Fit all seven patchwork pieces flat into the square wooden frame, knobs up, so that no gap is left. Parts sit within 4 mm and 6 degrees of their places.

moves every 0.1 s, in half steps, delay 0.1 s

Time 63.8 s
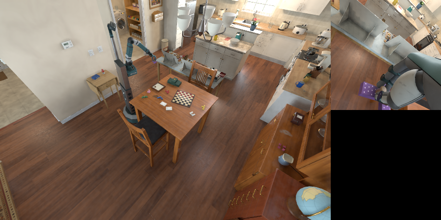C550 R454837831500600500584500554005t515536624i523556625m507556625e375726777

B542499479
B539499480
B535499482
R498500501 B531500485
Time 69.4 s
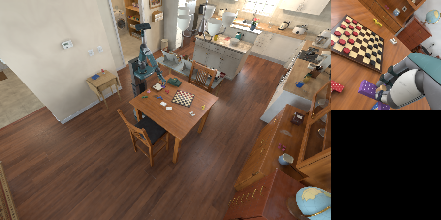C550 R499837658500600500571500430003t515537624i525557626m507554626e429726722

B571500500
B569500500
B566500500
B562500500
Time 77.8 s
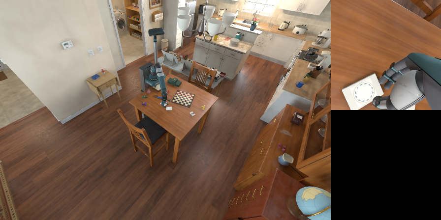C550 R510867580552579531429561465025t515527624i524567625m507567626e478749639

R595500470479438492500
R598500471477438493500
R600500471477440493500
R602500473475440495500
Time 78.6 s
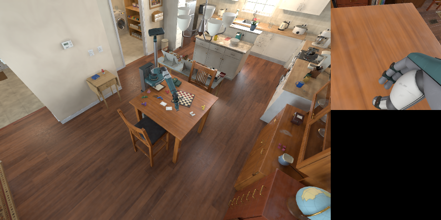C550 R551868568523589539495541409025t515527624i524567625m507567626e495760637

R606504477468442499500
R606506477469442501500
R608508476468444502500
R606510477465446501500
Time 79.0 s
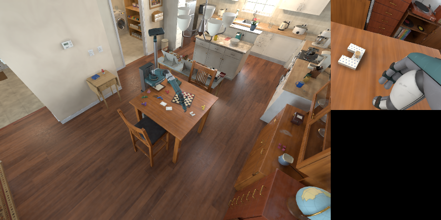C550 R572869562508596526535522409025t515527624i524567625m507567626e505770636

R600514481465450501500
R587518485469456501500
R562518486478470502500
R540514491486482500500
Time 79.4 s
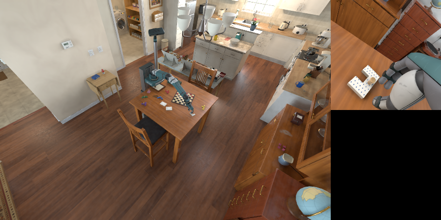C550 R591872558500600505564504423025t515527624i524567625m507567626e513785636

R518506495492492498500
hold
hold
R500502500500500500500
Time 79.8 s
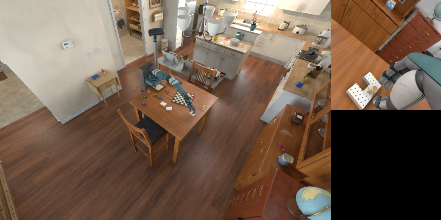C550 R595873557500600500568500427025t515527624i524567625m507567626e515790636

hold
R500502500t500501500m500499500
R506508498t501505499i500498500m500497499
R513516499500498500500t500503500i500497500m500498500
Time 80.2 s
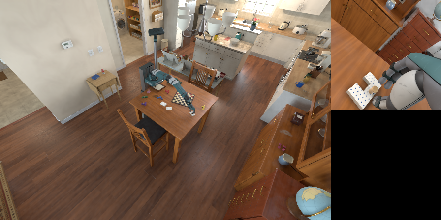C550 R595873557500600500569500427024t515527624i524567625m507566625e515790636

R513520499t500504499i500499499m500498499
R507522500t500498500i500501500m499500500
R503520501t500502500i500499500m500498500
R500518500t500502501i500497501m500496501
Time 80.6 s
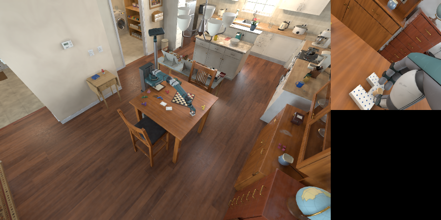C550 R597878557500600500569500428020t515530624i524566625m506564625e516796635

hold
Rt500504500i500495500m500495500
R500500500t500505500i500494500m500494500
Rt500505500i500494500m500494500
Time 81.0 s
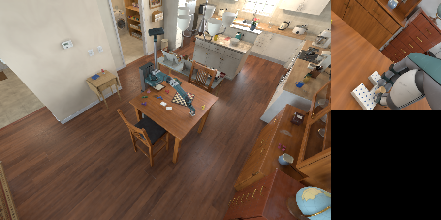C550 R597879557500600500569500428012t515533625i524561626m506559626e517798635

Rt500505500i500494500m500494500
Rt500501499i500497499m500499499
R497494502t500505498m500498498
R489486502t500507498i499498499
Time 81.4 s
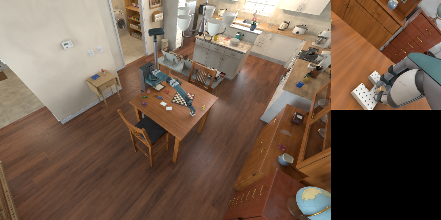C550 R597879557500600500569500428005t515535625i524556626m507555626e517798635

R463478509500502500500
R435474518500506500500i499497499m500498499
R410476527500508500500t500504498
R396484531501508502500
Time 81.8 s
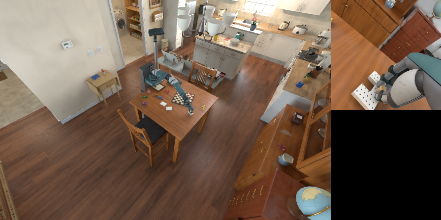C550 R588875559501600499567499426004t515537624i524557626m507555625e514785636

R392490531501510502500
R392492531501510502500
R389492531501510502500
R389492531500508504500
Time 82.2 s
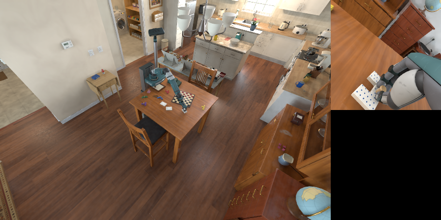C550 R566873566501600499562499422004t515536624i524557625m507555625e504765639

R390492532496500509500
R392492531492488517500
R395492532489472528500
R396492533489458538500t501505499
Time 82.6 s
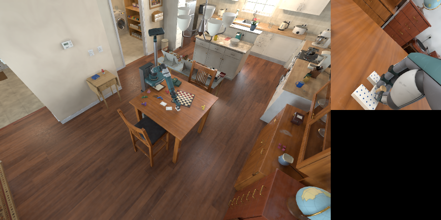C550 R543871573493600495565500424004t515536624i524557625m507555625e494753643

R396494533492452543500
R396494533496448545500
R395494532503448546500
R393494530509448544500
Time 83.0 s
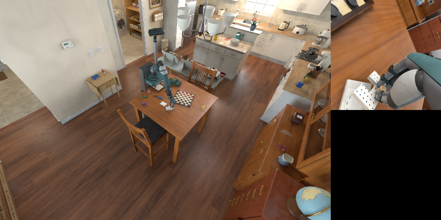C550 R521869581468593482584519450004t515537624i524557625m507555625e486745647

R392496528516448544500
R391498529524448542500
R390502528534448538500
R390506528540448534500
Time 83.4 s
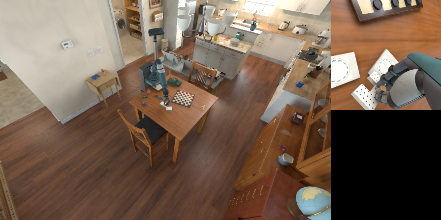C550 R499869588449583478586549487004t515537624i524557625m507555625e479740650

R393512526545450526500
R399518524545454519500
R415526519541462512500
R438528514532472506500
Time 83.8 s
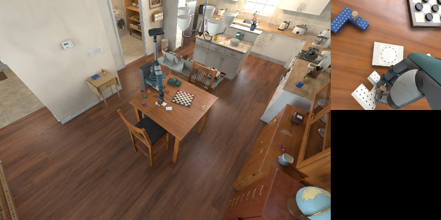C550 R477871594443580483574560532004t515537624i524557625m507555625e473743644

R464524507520486502500
R481518500
R487516499503502501500
R488514496501504502500
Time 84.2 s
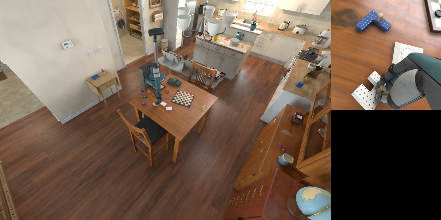C550 R469876595443581488570556545004t515536624i524557625m507555625e470747638

R487514494500504500500
R488516493500504500500
R492514495500504500500t501507498m500499500
R493512497t501507499i500499500
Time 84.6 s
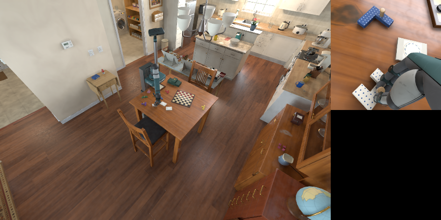C550 R467878594443581490571556543007t515533625i524556625m507554624e469749636

Rt501503499i500499500m500501500
R502502499t501500500i500501500m500502501
Rt501498500i500503500m500505501
R503498501t501496500i500505500m500508501
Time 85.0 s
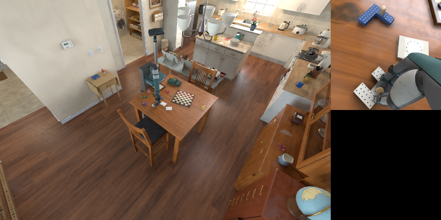C550 R466879594443581490571556543009t515531625i524557625m506553624e468750635

R503498501t500493499i500510500m500514501
R503496501t500495499m500516501
R503492501t500498499i500505500m500516502
R503486501i500502500m500514502
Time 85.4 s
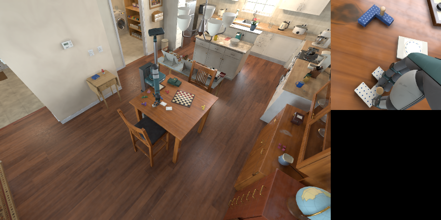C550 R466878594443581490571556543024t515526625i524566625m506563623e468749636

R503480501t500501500m500511502
R501476502m500504501
R501484502m500495500
R500494500m500493500
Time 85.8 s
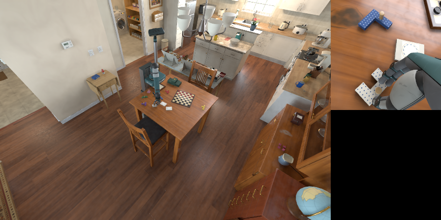C550 R466874594443581490571556543029t516526624i524567625m506575626e468747638

Rm500494500
Rm500497500
R503498501
R514494500497500499500
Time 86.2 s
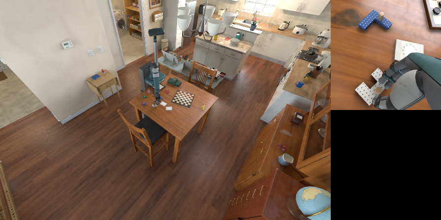C550 R466874594443581490571556543026t516526624i524567625m506568625e468747638

R533490500494502502500
R562484501488502500500
R588480501483502499500
R603482501482504497500
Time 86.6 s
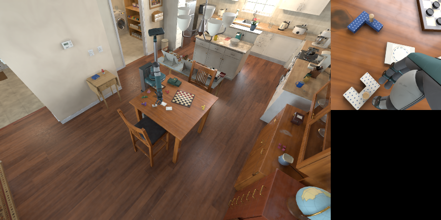C550 R476871594442580486572558539025t516526624i524567625m506567625e471745641

R605488502481506496500
R609490499481506493500
R609490499482506490500
R612492500481508489500
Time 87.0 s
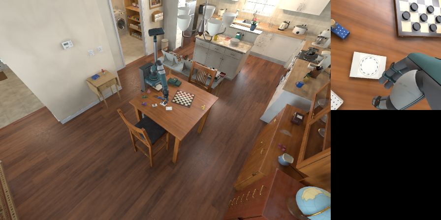C550 R498869594444580477575560528025t515526624i524567625m506567625e480743646

R612494500482510487500
R612494500483512485500
R612494500485512484500
R613494502486514483500
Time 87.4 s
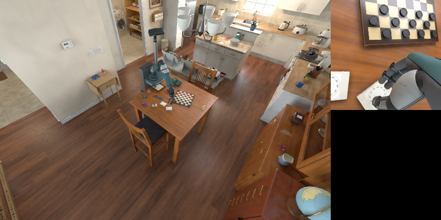C550 R521867593450582471582555515025t515526624i524567625m506567625e489744650

R614496501488514481500
R613498499489514479500
R612498500490516478500
R613498502492516477500
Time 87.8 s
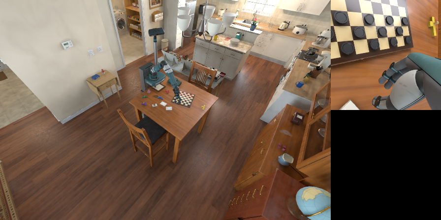C550 R544866592458586469590544502025t515526624i524567625m506567625e497747652

R614496501494516475500
R613498499496518474500
R612500500497518473500
R612500500496518472500
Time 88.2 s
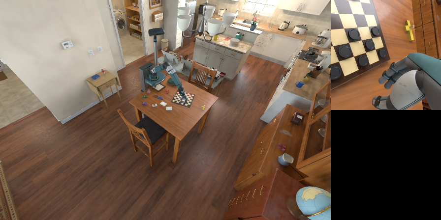C550 R568866592469591471595529489025t515526624i524567625m506567625e505752653

R612500500498518471500
R612500500501518471500
R610502498501518471500
R609502497502516470500
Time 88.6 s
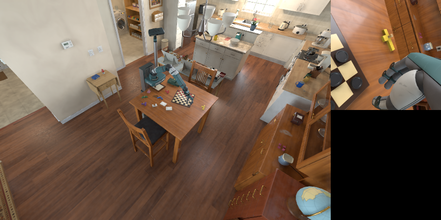C550 R591866592484595474597510476025t515526624i524567625m506567625e513760653

R610504498504516469500
R610506498506516468500
R609508497506516468500
R608510495507516467500
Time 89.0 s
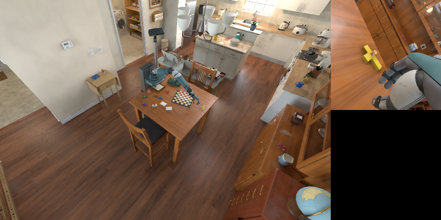C550 R615867591501597478593491465025t515526624i524567625m506567625e521772653

R607512496508516469500
R598514497509514470500
R586518497507512474500
R560518497506508480500
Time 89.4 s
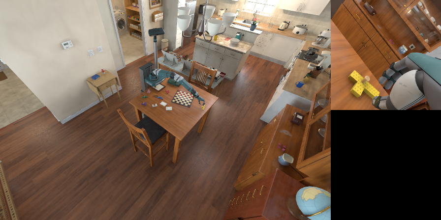C550 R636869590519597483585475454025t515526624i524567625m506567625e529791652

R537514498503504486500
R517506496
hold
R499500498499500498500
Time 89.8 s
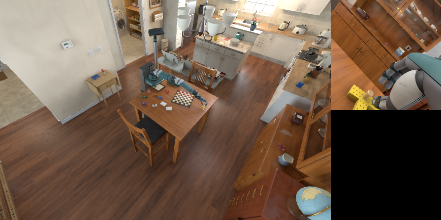C550 R644871590526595484582470451025t515526624i524567625m506567625e531806653

hold
R500500500
hold
hold
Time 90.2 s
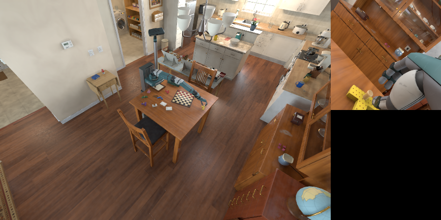C550 R644871590526595484582469452025t515526624i524567625m506567625e531806653

R508512505497500495500t500505500i500496500m500495500
R514522507496498490500t500504499i500498500m500498499
R513528506496498493500t500504500i500496500m500496500
R507524503t500503499i500499499m500498499
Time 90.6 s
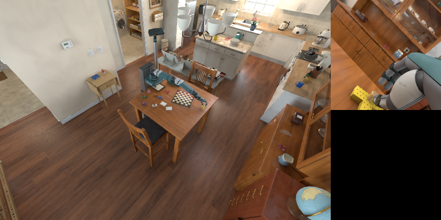C550 R646874591530594482581465453019t516530624i524565625m506564625e532808653

R501522502499500498500t499501500i500498500m500499500
R500518500t500502500i500498500m500499500
R500514500t500498501i500502501m500501501
R500510500t500503500i499500500m500498500
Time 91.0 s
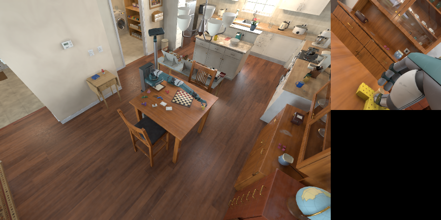C550 R646879591531593482581464453015t515532624i524562625m506563625e532814653

Rt500499500i499500500m501500500
Ri500499500m501500500
Rm500501500
Rt500503501i501495500m499495500
Rt500503501i500495500
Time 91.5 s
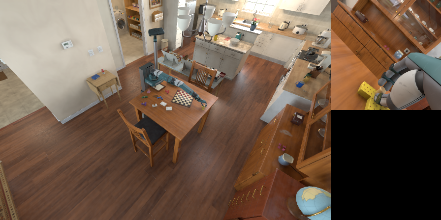C550 R646879591531593482581464453015t515533624i524563625m507563625e532815653

Rt500503500i500495500m500495500
Rt499500500i500494500
R500498500t500503499i500498499m500499499
R499492498t500506498m500497498
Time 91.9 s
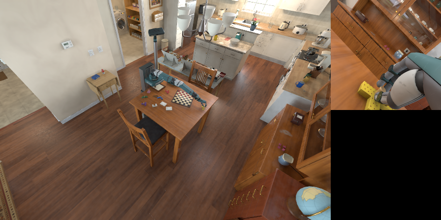C550 R646879591531593482581464453008t515535625i524558626m506558626e532815653

R491478496
R476462492500502500500t501506498i499498499m500497499
R455444486500506500500t500505499
R435436480500508500500
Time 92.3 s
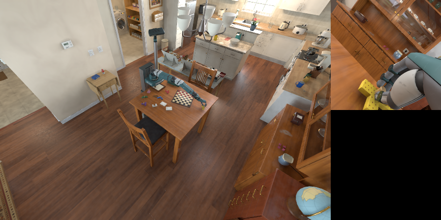C550 R644875590531593481580464453006t516536624i524558625m507558625e531806653

R423434476500508500500
R417436475501510502500
R415442474501510502500
R413446472501510502500
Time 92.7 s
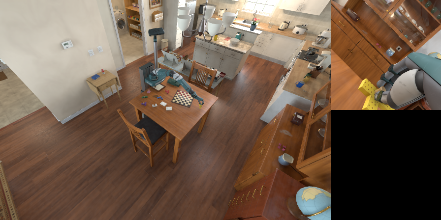C550 R629862586531593480577463448006t516536624i524557625m507558625e525780651

R422456474501510502500
R441470478501508502500
R463484486
hold
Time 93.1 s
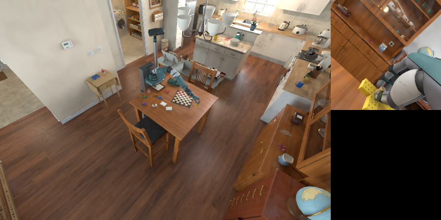C550 R614853582529593478574464443006t516536624i524557625m507558625e517766651

hold
hold
R499496498
R499492498
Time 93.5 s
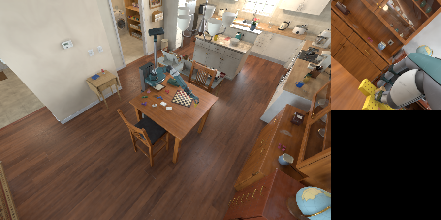C550 R612852581528593478573464442006t516536624i524557625m507558625e516764651

R499490498
R500490500
R500492500
hold
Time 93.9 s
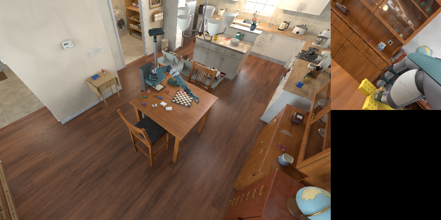C550 R612850581528593478573464442006t516536624i524557625m507558625e515764652

hold
hold
B498500502
B492500507
B483500515
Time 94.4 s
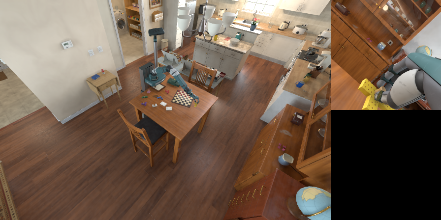C550 R612850581528593478574464442006t516536624i524557625m507558625e515763652

B474499523
R496496505 B465499530
R499498503 B457499535
B449498541
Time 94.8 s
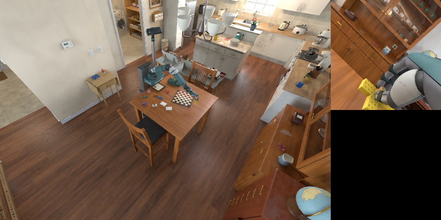C550 R612850598529593480577464447006t516536624i524557625m507558625e511763663

R498498501 B443498548
R498496504 B438497552
B433497556
R498498501 B430496559
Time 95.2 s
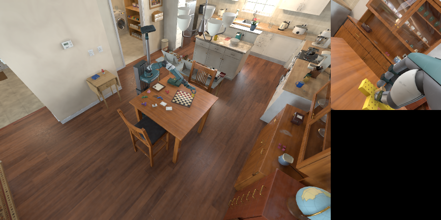C550 R607850635532593484583464458006t516536624i524557625m507558625e498764686

B428496560
B427496561
R500500500 B427496560
B429496559
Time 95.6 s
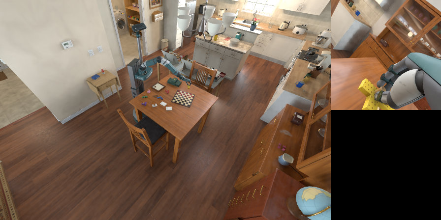C550 R593850683534593490589464473006t516536624i524557625m507558625e477763714

B431496557
B435496553
B440497549
B447497543
